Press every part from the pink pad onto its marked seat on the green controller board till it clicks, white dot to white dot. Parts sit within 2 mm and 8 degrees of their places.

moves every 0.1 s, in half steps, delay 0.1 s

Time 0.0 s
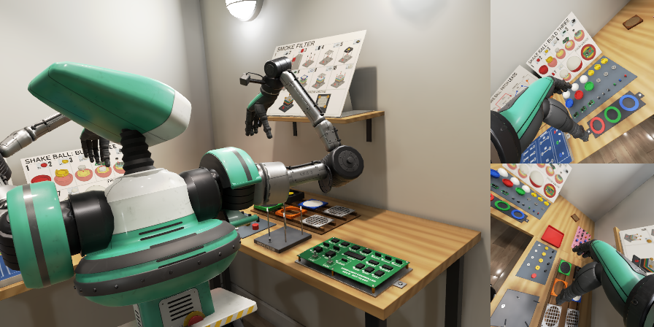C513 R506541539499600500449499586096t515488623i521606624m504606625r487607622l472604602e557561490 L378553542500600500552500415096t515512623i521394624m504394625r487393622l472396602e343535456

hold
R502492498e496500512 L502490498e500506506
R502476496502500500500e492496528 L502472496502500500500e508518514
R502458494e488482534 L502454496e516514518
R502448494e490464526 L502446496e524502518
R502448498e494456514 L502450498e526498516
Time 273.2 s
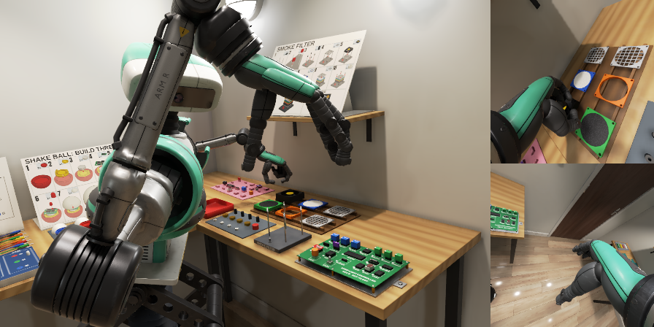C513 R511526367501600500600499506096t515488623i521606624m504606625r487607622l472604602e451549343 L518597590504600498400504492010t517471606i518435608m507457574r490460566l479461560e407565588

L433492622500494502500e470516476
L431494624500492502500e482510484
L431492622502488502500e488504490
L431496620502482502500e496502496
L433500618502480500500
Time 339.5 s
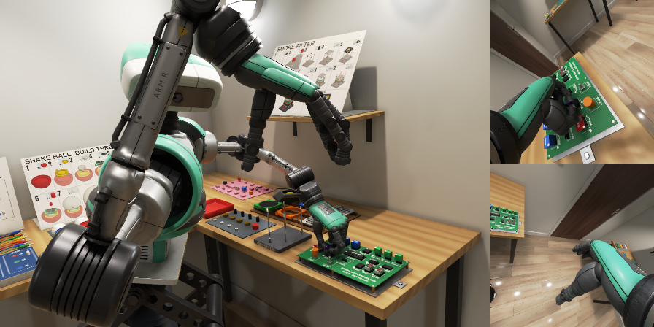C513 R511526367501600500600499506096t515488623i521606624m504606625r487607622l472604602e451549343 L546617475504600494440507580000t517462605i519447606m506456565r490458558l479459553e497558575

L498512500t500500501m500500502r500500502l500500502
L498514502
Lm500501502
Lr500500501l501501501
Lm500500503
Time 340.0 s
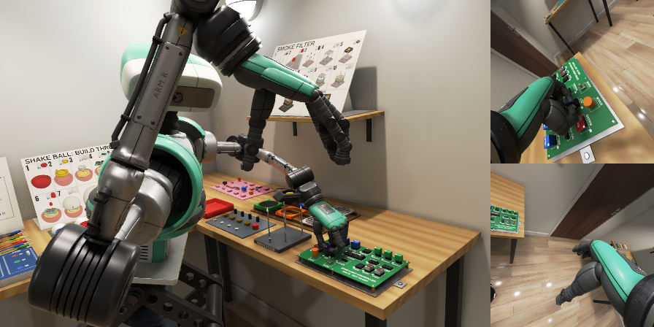C513 R511526367501600500600499506096t515488623i521606624m504606625r487607622l472604602e451549343 L546617475504600494440507580000t517462605i520447606m506456567r490458560l479460555e497559575

Li499499501r500501501l500500501
Lm500500503r500501501l500500501
Lt500501501r500500502
L500512500r500500501
L500502500t500500501m500500501
L500492498500500502500t500501500i500499500r500500499l500500499
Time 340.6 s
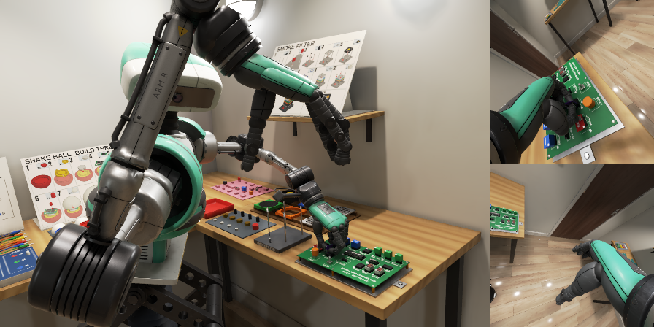C513 R511526367501600500600499506096t515488623i521606624m504606625r487607622l472604602e451549343 L546616475504600494440507580000t517462605i519446607m506456568r490459563l479460556e497558575

L502484496496498508500i500499500
L500480496492496516500t500502499i500498499m500500499e504486498
L498482498492496520500t500508502i499491500m500500502r500500502l500500502
L500486498492496516500t500511501i498487501m500501503
L500492500496498508500t500509501m500500505r500500502
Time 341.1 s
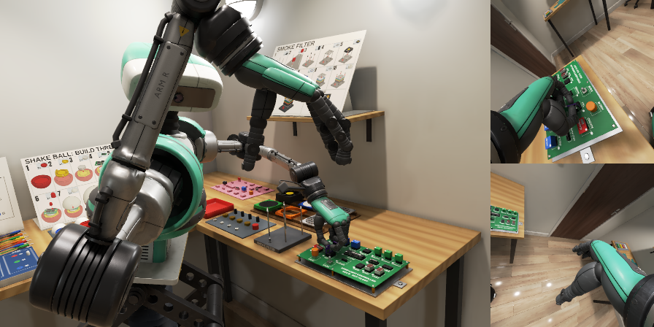C513 R511526367501600500600499506096t515488623i521606624m504606625r487607622l472604602e451549343 L546613474494599490437504578001t517465605i519442606m506456568r490459562l478460556e498556574

Lr500500502l501500502
L500500500t500502500m500499503
Li500499500r500500502
Lm500500501
hold
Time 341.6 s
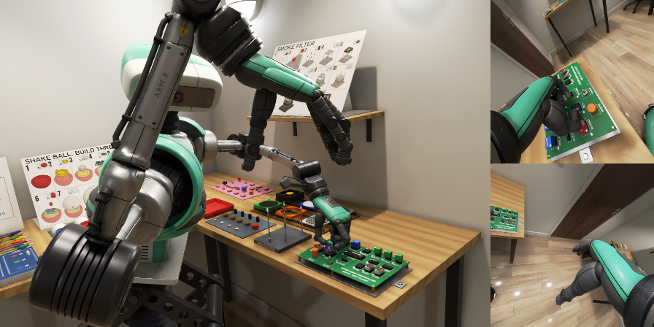C513 R511526367501600500600499506096t515488623i521606624m504606625r487607622l472604602e451549343 L546612474491599488437503577015t517474606i517432608m506456574r490459565l479460559e498556574

hold
hold
hold
Lt500499500i500501500
Lt500497499i500503499m500500498r500500498l500500499
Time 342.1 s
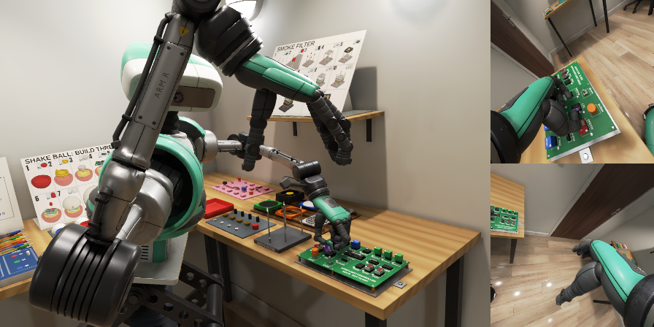C513 R511526367501600500600499506096t515488623i521606624m504606625r487607622l472604602e451549343 L546612474491599488437503577015t517474606i517431608m506456574r490459566l479460559e498556574

Lt500499500i500501500m499500500r500501500l500501500
Lt500498500i500502499m500500499r500500499
Lt500500501i500501501m500500501r500500501l500500501
Lt500499500i500502500
L498498502t500499500
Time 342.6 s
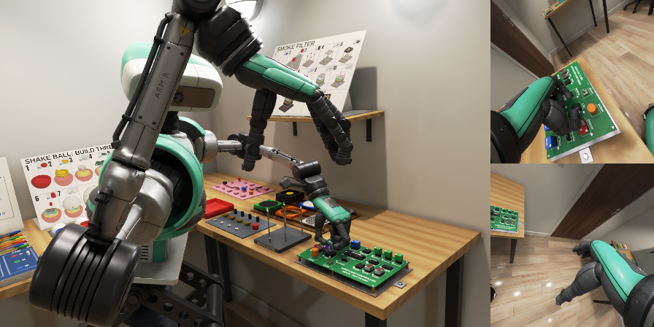C513 R511526367501600500600499506096t515488623i521606624m504606625r487607622l472604602e451549343 L546612474491599488437503577012t517472606i517434607m506457573r490460565l479461559e498556574

hold
L498500502t500497499i500503499m500500498r500500498l500500498
L498500502t500496500i500504500m500500501r499500500l501500500
L498500502i500504501m500500501r500500501
L498500502t500497501i500504501r500500501l500500501
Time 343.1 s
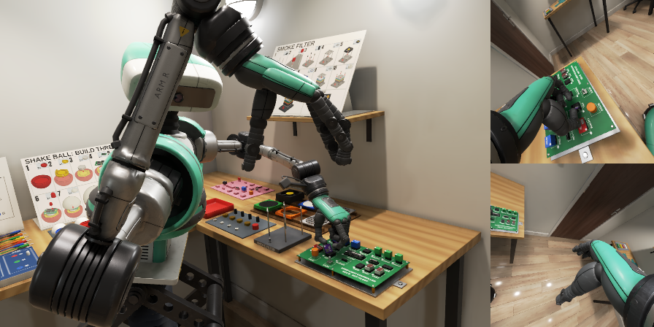C513 R511526367501600500600499506096t515488623i521606624m504606625r487607622l472604602e451549343 L545612475491599488437503577006t517468606i518437607m506457574r490460565l479461559e497556575

L496500502
L498502502t500498500
Lt500500499i500503499m500500499r500500499l500500499
L500504500t500501500i500501500m500499500r500501500l501500500
L498504500t500501500i500502499r500501500
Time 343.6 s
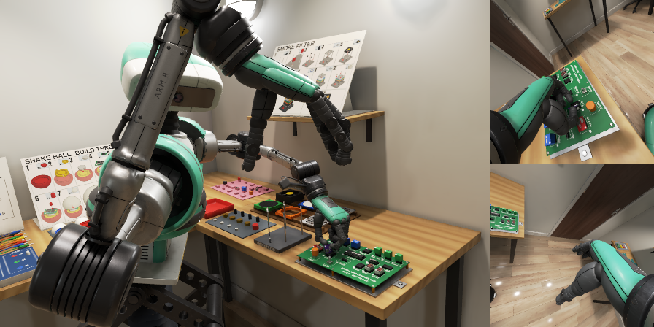C513 R511526367501600500600499506096t515488623i521606624m504606625r487607622l472604602e451549343 L545612475491599488437503577002t517466606i518441608m506457574r490460566l478461559e497556575

L498504500t500499500i500499500m500500501r500500501
L500502500
hold
hold
hold
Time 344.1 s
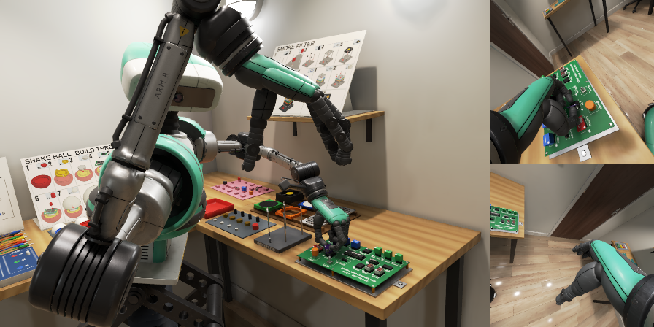C513 R511526367501600500600499506096t515488623i521606624m504606625r487607622l472604602e451549343 L545613475490599488437503577002t517466606i518440608m506457574r490460567l479461560e497557575

Lt500497500i500504500
Lt500496500i500505500
Li501505500
Lt500498500i501505499
Li501505499
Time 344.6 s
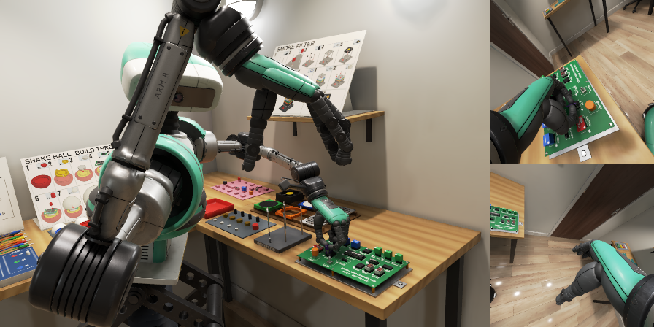C513 R511526367501600500600499506096t515488623i521606624m504606625r487607622l472604602e451549343 L545613475490599488437503577000t517462606i519445608m506457574r490460567l479461560e497557575

Lt500498500
Lt500500499i500501499r500500499
Lt500498498i500502498m500500498r500500497l500500498
Lm500500497l500500497
Lt501497499i501503499m500500497r500500497
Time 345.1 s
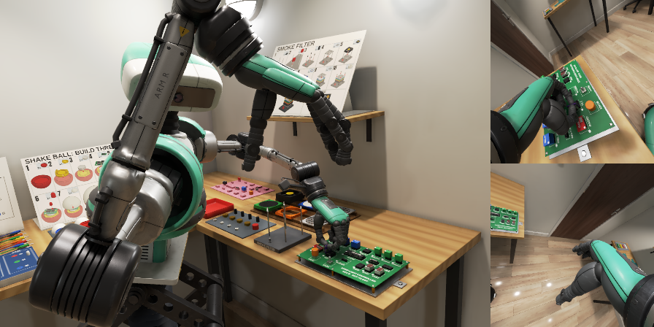C513 R511526367501600500600499506096t515488623i521606624m504606625r487607622l472604602e451549343 L545613475490599488437503577000t517462606i519448607m506457574r490460565l479461559e497557575

Lm500500497r500500497l500500497
Lm500500497r500500497
Lt500497499i500503498m500500497r500500497l501499498
L500498500m500500497r500499497l501499498
L500496500m500500497l500499498
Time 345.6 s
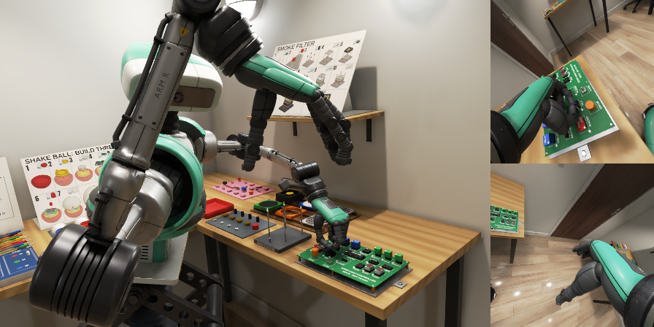C513 R511526367501600500600499506096t515488623i521606624m504606625r487607622l472604602e451549343 L545613475490599488437503577000t518461606i520448608m506457568r490460560l479460554e497557575

L500492500
L498490500m500499498r499499499l500499499
L498488500
L500488500
L500490500r500499499
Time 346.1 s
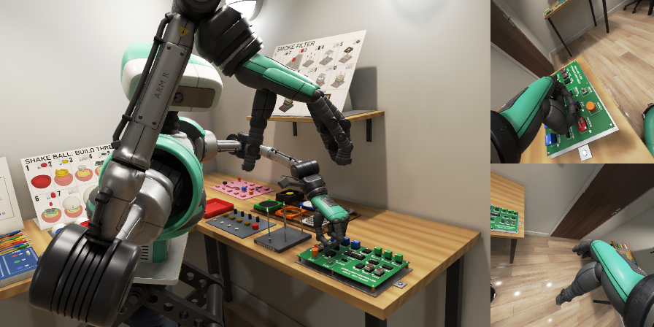C513 R511526367501600500600499506096t515488623i521606624m504606625r487607622l472604602e451549343 L545611475491599488437503577000t517461606i519448608m506456565r490459558l479459552e497556575

L500494500
L500496500
hold
hold
hold
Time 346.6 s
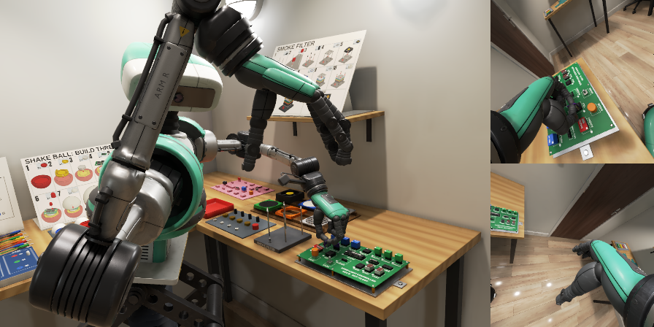C513 R511526367501600500600499506096t515488623i521606624m504606625r487607622l472604602e451549343 L545610475491599488437503577000t517461606i519448608m506456565r490458557l479459552e497556575

hold
L500490500
L500480500
L498476502496500498500
L500476504492500498500
L514476510490502496500
L530478516490504494500
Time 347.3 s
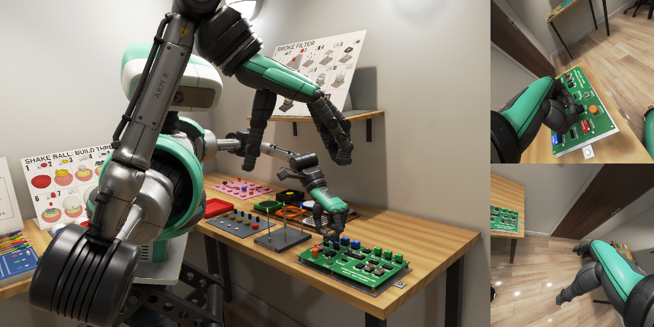C513 R511526367501600500600499506096t515488623i521606624m504606625r487607622l472604602e451549343 L545605475491599486437506577000t517461606i519448608m506456565r490458557l479459552e496555577

L546484524492504496500
L558488530492504496500e498498502
L568494536490506494500
L578498542490506494500
L580506542490506494500
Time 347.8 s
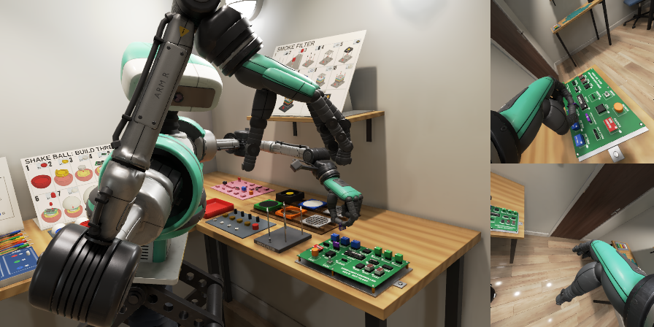C513 R511526367501600500600499506096t515488623i521606624m504606625r487607622l472604602e451549343 L558601482495597477441516579000t517461606i519448608m506456565r490458557l479459552e495555578

L576512540492506492500
L568522536492504492500
L558530532492504494500
L542540524490504494500
L526544516490502494500e502528486
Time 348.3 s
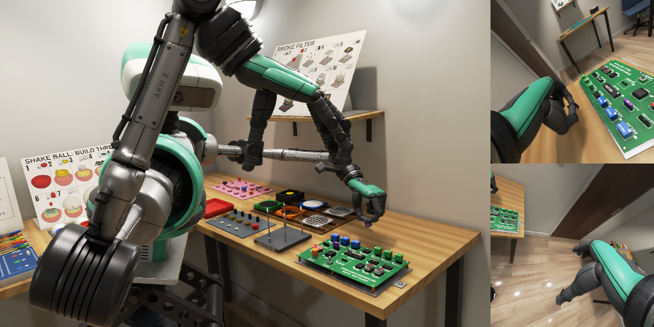C513 R511526367501600500600499506096t515488623i521606624m504606625r487607622l472604602e451549343 L579607492499595468446526580000t517461606i519448608m506456565r490458557l479459552e498565571

L512546508492500494500
L504540504492500494500
L500532502492500494500
L500522502492498494500
L500512500
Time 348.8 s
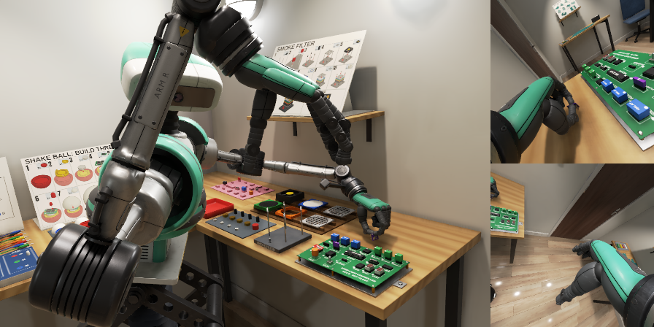C513 R511526367501600500600499506096t515488623i521606624m504606625r487607622l472604602e451549343 L582617494503592461448534578000t517461606i519448608m506456565r490458557l479459552e496571570

hold
hold
hold
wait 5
L500502500
L500504500500502500500
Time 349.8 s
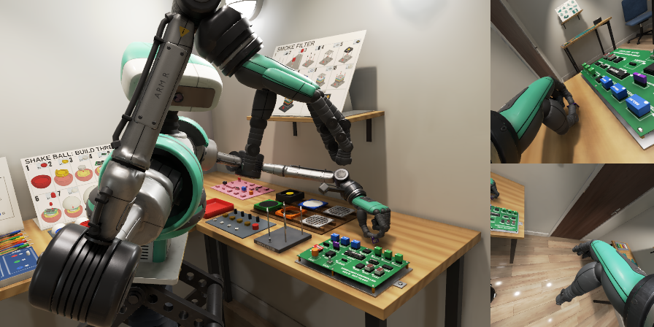C513 R511526367501600500600499506096t515488623i521606624m504606625r487607622l472604602e451549343 L582619494505591460448537577000t517461606i519448608m506456565r490458557l479459552e496573570

L500506500
L498506500
L498506500
L500504500
hold
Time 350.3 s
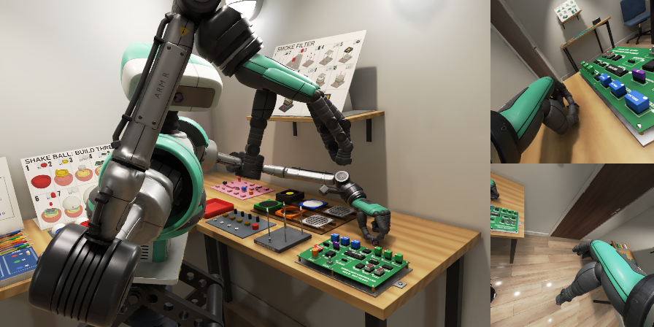C513 R511526367501600500600499506096t515488623i521606624m504606625r487607622l472604602e451549343 L582620494504591460449537578000t517461606i519448608m506456565r490458557l479459552e496574569

hold
L498500502502500502500t500499500i500501500
L496500506508500504500t500501500i500499500
L496500508514500506500t500502500
L494498508518500508500t500502500i500498500
L494498508522500512500t500503500i500497500
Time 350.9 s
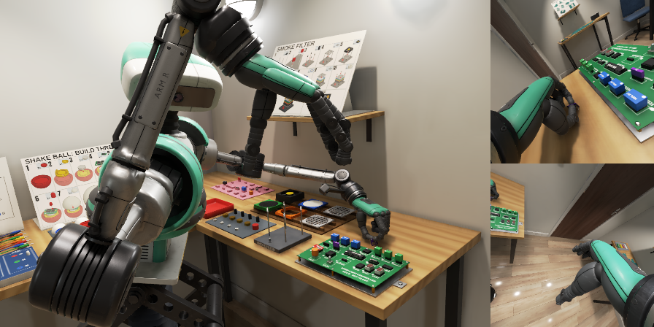C513 R511526367501600500600499506096t515488623i521606624m504606625r487607622l472604602e451549343 L581621495501594466448529580000t517463606i519447608m506456565r490458557l479459552e497570570

L494498510524500512500t500506501i499493500m500500502r500500501l500501501
L494496510524500510500t500511502i498488500m500501505r500500502l500500503
L492496512522500510500t499510500i498488500m500500506r500503504l500502505
L492496514516500508500t500505499m500500506r500501505
L492498514510500506500m500500504r500501504l500500502e504480504
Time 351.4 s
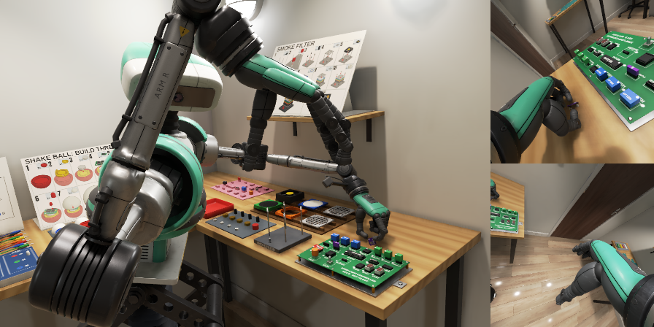C513 R511526367501600500600499506096t515488623i521606624m504606625r487607622l472604602e451549343 L579620499491599486446507584014t517474607i517433608m506456570r490460561l478460556e501563569

L492498512m500500503r500499503l501500502
L494500510502500500500r500500502
L496500508r500500502l500500501
L496498504l500500501
L498494500
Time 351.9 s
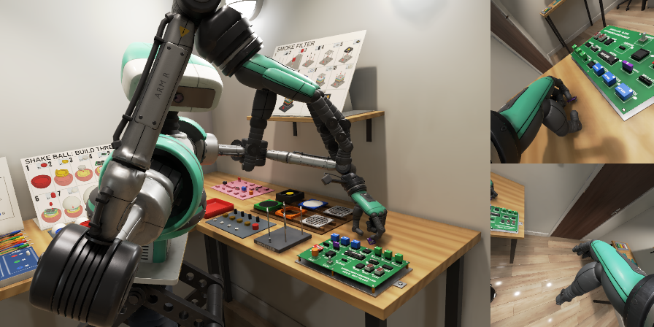C513 R511526367501600500600499506096t515488623i521606624m504606625r487607622l472604602e451549343 L577620502490599490446503584015t517474606i517431608m506456574r490460565l478460559e500561570

L502492498502502498500
L504492494504506494500
L506492490504508492500
L508492486506510492500
L508492486506512490500
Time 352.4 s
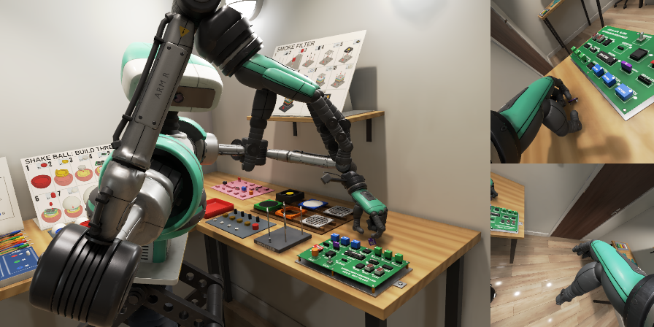C513 R511526367501600500600499506096t515488623i521606624m504606625r487607622l472604602e451549343 L579618500494600493450503586015t517474606i517431608m506456574r490460566l479461559e501560569

L506496486506510490500
L506498488504508492500
L504498492502506494500
L502500498502504496500
hold
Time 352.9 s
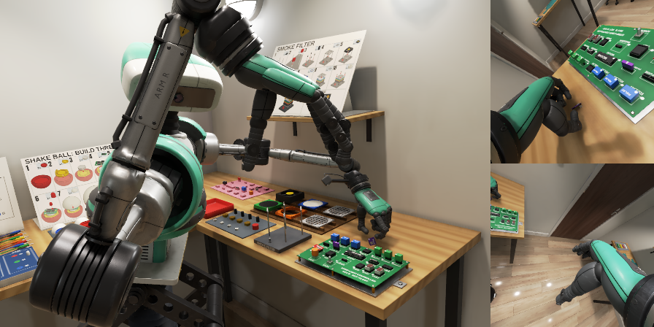C513 R511526367501600500600499506096t515488623i521606624m504606625r487607622l472604602e451549343 L580617497501600497457503590015t517474606i517431608m506456574r490460566l479461559e503560567

L500500500
hold
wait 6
L496502504
L492504508
L492506512
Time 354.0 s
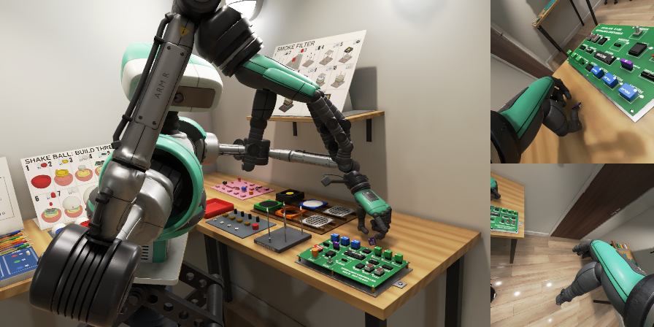C513 R512526367501600500600499506096t515488623i521606624m504606625r487607622l472604602e451549343 L580618498501600497457503590015t517474606i517431608m506456574r490460566l479461559e502560568

L492504514
L494502512
L496502510
L496500508
L496500506
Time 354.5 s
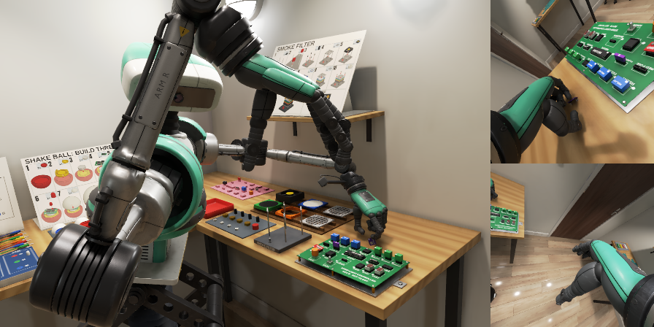C513 R511526367501600500600499506096t515488623i521606624m504606625r487607622l472604602e451549343 L578619501501600497457503590015t517474606i517431608m506456574r490460566l479461559e500561570

L498500506
L498500506
L496498506
L496500506
L496500506
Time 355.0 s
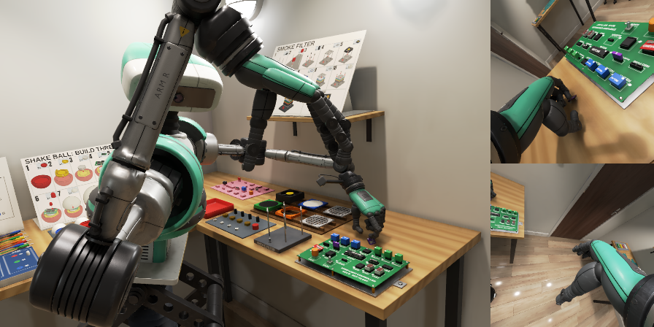C513 R511526367501600500600499506096t515488623i521606624m504606625r487607622l472604602e451549343 L578619503501600497457503590015t517474606i517431608m506456574r490460566l479461559e499561572

L496500506
L496500506
L498500506
L500498502
L502496498
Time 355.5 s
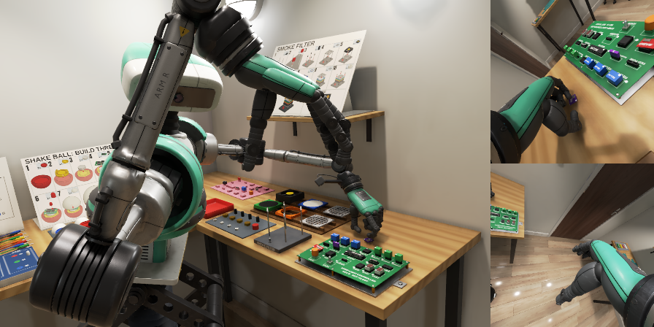C513 R511526367501600500600499506096t515488623i521606624m504606625r487607622l472604602e451549343 L577619504501600497457503590015t517474606i517431608m506456574r490460566l479461559e498561573

L504494490
L508494484
L510494482
L508496482
L506496488
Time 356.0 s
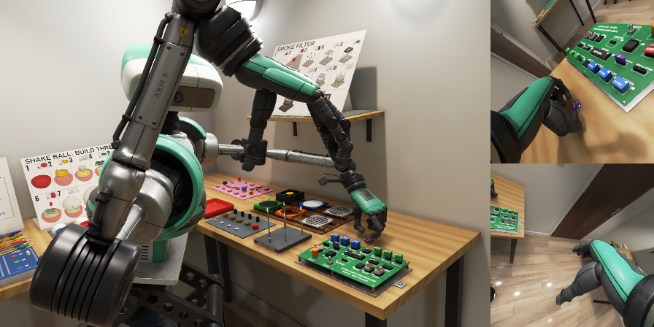C513 R511526367501600500600499506096t515488623i521606624m504606625r487607622l472604602e451549343 L579618500501600497457503590015t517474606i517431608m506456574r490460566l479461559e501561570

hold
L500498498
hold
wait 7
L500506502502500502500
L498510504502502504500
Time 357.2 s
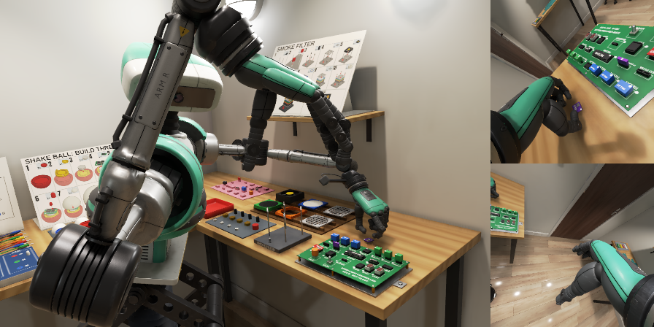C513 R511526367501600500600499506096t515488623i521606624m504606625r487607622l472604602e451549343 L579618500501600498457502590015t517474606i517431608m506456574r490460566l479461559e501561569

L498510502
L500508500
L500510500
L498510500e500496500
L498508500
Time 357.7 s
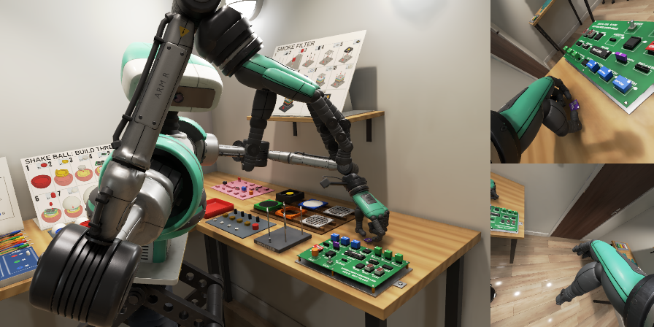C513 R511526367501600500600499506096t515488623i521606624m504606625r487607622l472604602e451549343 L579621500499600498458501591015t517474606i517431608m506456574r490460566l479461559e502561568

L500502500
hold
hold
Lt500495500i501505500
hold
Li500505500
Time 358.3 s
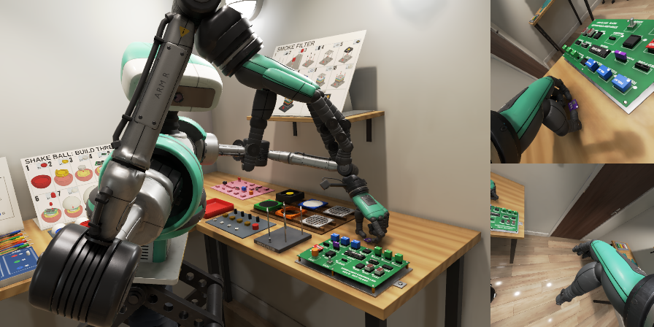C513 R511526367501600500600499506096t515488623i521606624m504606625r487607622l472604602e451549343 L579622500499600498458501591010t517471606i518435608m506456574r490460566l479461559e502561568

L500500500i500505500
Lt500499500i500505500
Lt500503500i500501499
Lt500499499i500502498m500500499r500500499l500500499
Li501503498m500500497r500500497l501500497
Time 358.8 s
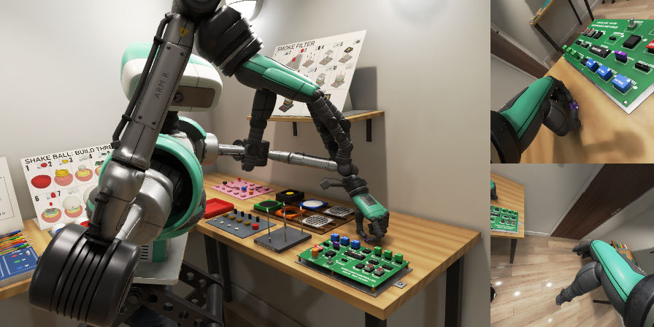C513 R511526367501600500600499506096t515488623i521606624m504606625r487607622l472604602e451549343 L579622500499600498458501591008t517471606i518439608m506456574r490460566l479461559e502561568

Lt501496499i501505499
Lm500500497r500500497l501500497
Lm500500497r500500497
Lt500497498i501505497m500500497l500500498
Lm500500497r500500497l500500498
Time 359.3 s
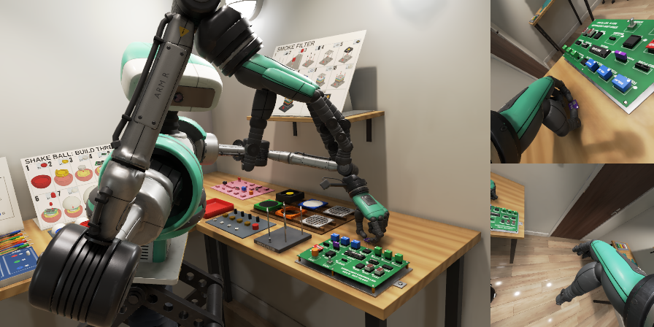C513 R511526367501600500600499506096t515488623i521606624m504606625r487607622l472604602e451549343 L579622500499600498458501591007t518470607i518438609m506456569r490460561l479460555e502561568

L500498500
L500494500m500500497r500499498l500499498
L500484500
L498472500
L498454498r499499499l500499499
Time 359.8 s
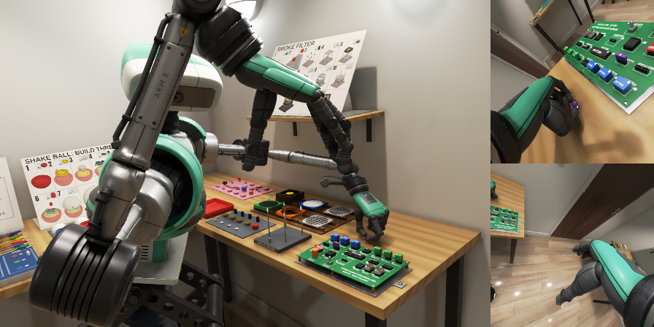C513 R512526367501600500600499506096t515488623i521606624m504606625r487607622l472604602e451549343 L579619500499600498458501591007t518470607i518438608m506456565r490459558l479459553e502561568

L496432498502498500500
L476426482502494500500
L446436456502488500500
L420458434500482502500e486464524
L406476424500478502500
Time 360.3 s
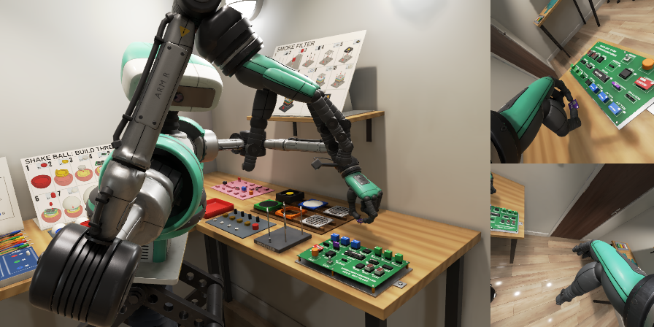C513 R511526367501600500600500506096t515488623i521606624m504606625r487607622l472604602e451549343 L568602491500600499450501587007t518470607i518438608m506456565r490458557l478459552e500552573

L400492422500476502500
L402502424500476502500
L422520440500482502500
L456544466500490502500
L484552486
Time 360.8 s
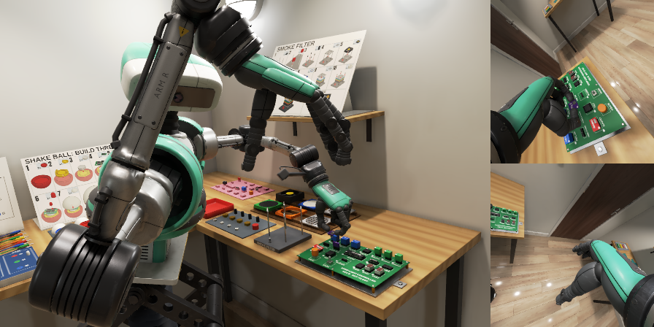C513 R511526367501600500600499506096t515488623i521606624m504606625r487607622l472604602e451549343 L547606475499600500436500577007t518470607i518438608m506456565r490458557l478459552e500551573

L496542496
L498524500500500500500
L498510500
hold
hold
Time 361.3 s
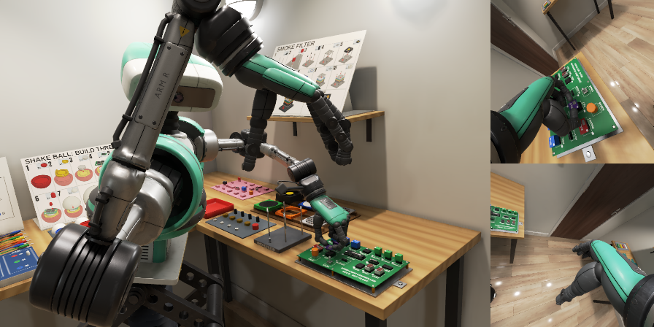C513 R511526367501600500600499506096t515488623i521606624m504606625r487607622l472604602e451549343 L546612474499600500436500577007t518470607i518438608m506456565r490458557l478459552e500554572

hold
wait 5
L500502500500502500500
L502504500500504500500
L500506500
L500506502
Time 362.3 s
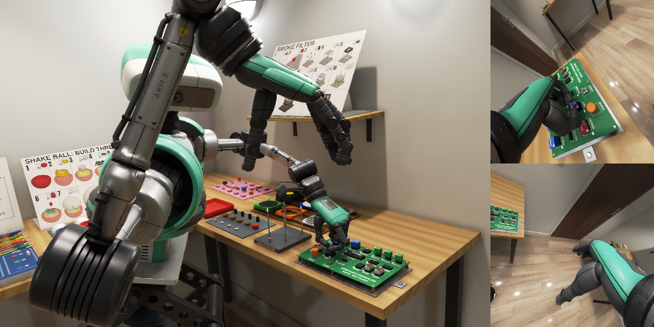C513 R511526367501600500600499506096t515488623i521606624m504606625r487607622l472604602e451549343 L546613474499600500437499578007t518470607i518438608m506456565r490458557l478459552e500554572

L500506502e500496500
L500506500
L500506500
L498506500
L498506500t499498499r500499500
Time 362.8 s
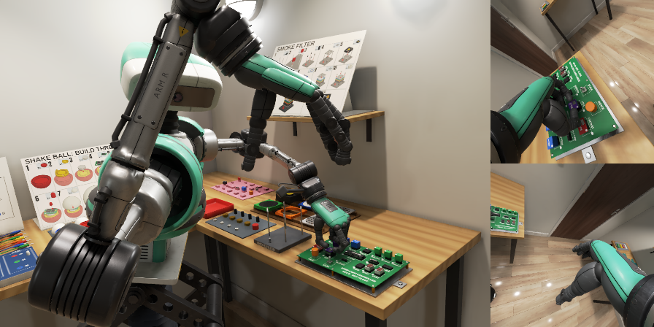C513 R511526367501600500600499506096t515488623i521606624m504606625r487607622l472604602e451549343 L546614474499600500437500578007t518470607i518438608m506456565r490458557l478459552e500554572

hold
hold
L500502500t499499499i500503499
L500500500t500500499i500500501r500501500
Lt500501500i500499500
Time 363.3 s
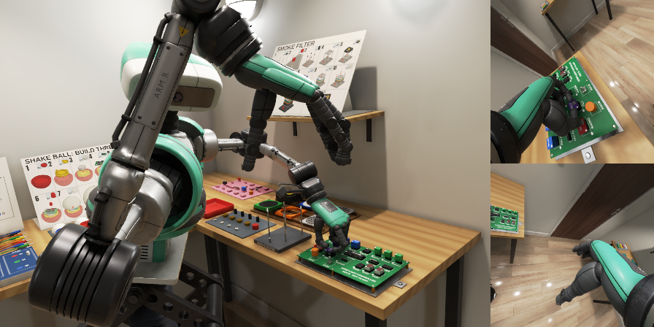C513 R511526367501600500600499506096t515488623i521606624m504606625r487607622l472604602e451549343 L546614474499600500437500578008t518470607i518438608m506456565r490458557l478459552e501554572

Lt500502500i500498500
Lt500503501i500497500
Lt500504500i500496500m500500501r500500501l500500501
L500498500t499502500i499496500m500501505r500500502
Lm500500506r500501506l501503503
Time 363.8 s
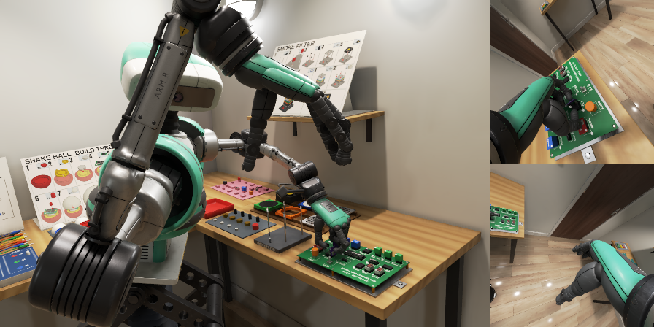C513 R511526367501600500600499506096t515488623i521606624m504606625r487607622l472604602e451549343 L546614474499600500437499578013t518474607i518434608m506456566r490459558l478459552e501554572

Lm500500506l501502504
L500498500m500500504r500501504
L500492500m500500503r500500502l500500502
L498486500r500500502l500500502
L498482500r500500502
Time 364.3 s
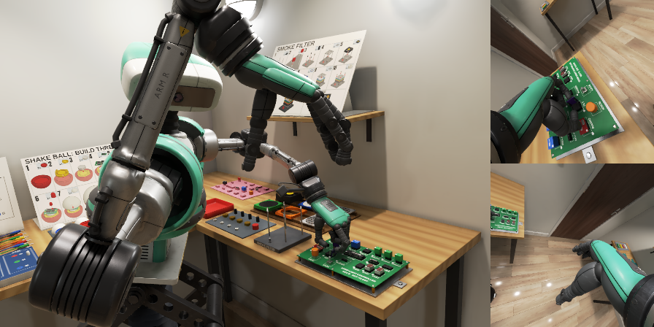C513 R511526367501600500600499506096t515488623i521606624m504606625r487607622l472604602e451549343 L546613474499600500437500578014t517474607i517432608m506457574r490460565l478461557e500554572

L500482500500498500500t500497500i500503500l500500502
L500490502500488498500t501495500i501505500
L500498502498476496500i501505500
L498500502498468496500i501506500
L498500502498462496500i500505500
